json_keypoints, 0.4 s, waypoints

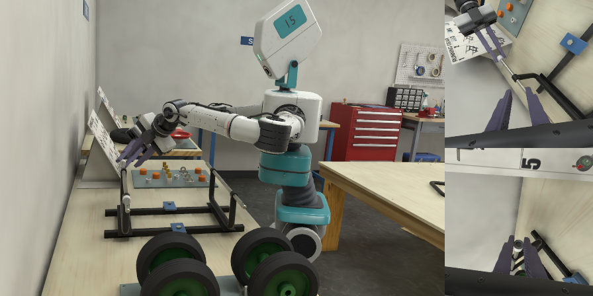R 641 182 135, 21 86 -45, -59 -26 -77, 21. L 534 342 200, 60 -38 -71, -69 21 -69, 31. Base. Camera 105 1524 533, 12 -97 -22, -99 -14 8
{"right": {"points": [615.2, 78.3, 189.0, 652.9, 187.3, 150.1, 629.1, 176.8, 118.9]}, "left": {"points": [463.0, 387.7, 284.9, 516.9, 347.4, 182.3, 552.0, 336.7, 217.6]}, "base": [0.0, 0.0, 0.000]}

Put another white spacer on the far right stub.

{"right": {"points": [594.2, 124.2, 188.7, 626.3, 230.6, 142.3, 614.7, 225.5, 126.8]}, "left": {"points": [463.3, 388.6, 284.9, 517.4, 348.1, 182.5, 552.5, 337.6, 217.8]}}
